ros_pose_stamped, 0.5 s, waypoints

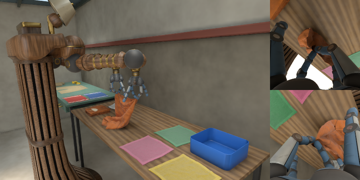R 519 -345 273, 1 0 -100, 0 100 0, 0, tips 0 -11 174, 127 0 173, 0 8 172, -116 0 177. L 517 -76 273, 1 0 -100, 100 0 1, 0, tips 0 12 176, 115 0 177, -1 -6 173, -116 0 177. Base. Camera -379 -1419 649, 62 75 -22, 77 -64 -4
right_pose: {position: {x: 0.5194, y: -0.3454, z: 0.2727}, orientation: {x: -0.001, y: 1.000, z: 0.002, w: 0.004}}
right_gripper: {position: 0.0000}
right_thumb: {thumb_x: 0.0000, thumb_y: -0.0114, thumb_z: 0.1744}
right_index: {index_x: 0.1267, index_y: -0.0001, index_z: 0.1726}
right_middle: {middle_x: 0.0001, middle_y: 0.0078, middle_z: 0.1721}
right_ring: {ring_x: -0.1156, ring_y: 0.0000, ring_z: 0.1769}
left_pose: {position: {x: 0.5169, y: -0.0764, z: 0.2725}, orientation: {x: 0.706, y: 0.708, z: 0.002, w: 0.003}}
left_gripper: {position: 0.0000}
left_thumb: {thumb_x: 0.0000, thumb_y: 0.0115, thumb_z: 0.1757}
left_index: {index_x: 0.1155, index_y: 0.0000, index_z: 0.1769}
left_middle: {middle_x: -0.0005, middle_y: -0.0063, middle_z: 0.1728}
left_ring: {ring_x: -0.1158, ring_y: 0.0000, ring_z: 0.1772}
base: {forward: 0.0000, left: 0.0000, turn_left: 0.000}

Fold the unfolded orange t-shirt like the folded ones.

right_pose: {position: {x: 0.5834, y: -0.3500, z: 0.2151}, orientation: {x: -0.002, y: 1.000, z: -0.002, w: 0.022}}
right_gripper: {position: 0.0005}
right_thumb: {thumb_x: 0.0000, thumb_y: -0.0009, thumb_z: 0.1678}
right_index: {index_x: 0.1293, index_y: -0.0001, index_z: 0.1703}
right_middle: {middle_x: 0.0000, middle_y: -0.0067, middle_z: 0.1623}
right_ring: {ring_x: -0.1152, ring_y: 0.0000, ring_z: 0.1770}
left_pose: {position: {x: 0.5805, y: -0.0822, z: 0.2158}, orientation: {x: 0.706, y: 0.707, z: 0.014, w: 0.017}}
left_thumb: {thumb_x: 0.0000, thumb_y: -0.0016, thumb_z: 0.1673}
left_index: {index_x: 0.1161, index_y: 0.0000, index_z: 0.1768}
left_middle: {middle_x: -0.0004, middle_y: 0.0105, middle_z: 0.1609}
left_ring: {ring_x: -0.1157, ring_y: 0.0000, ring_z: 0.1773}
